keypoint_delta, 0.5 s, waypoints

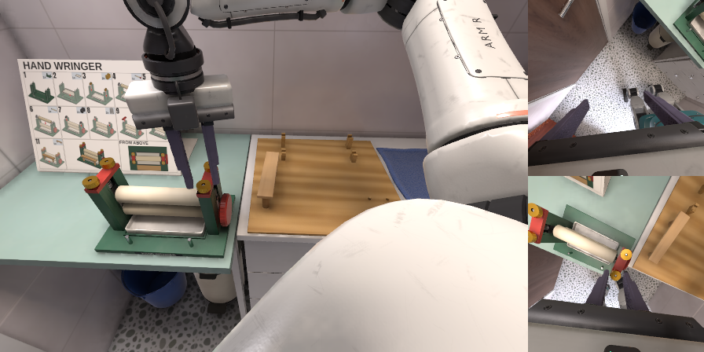R -109 282 308, 0 100 0, 97 0 24, 33. L -388 158 -116, 0 100 0, 67 0 74, 128. Base. Head -48 42. Camera 1334, 0 67 74, 100 0 0

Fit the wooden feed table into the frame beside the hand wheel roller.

R551490559481500507518500494 L500500500
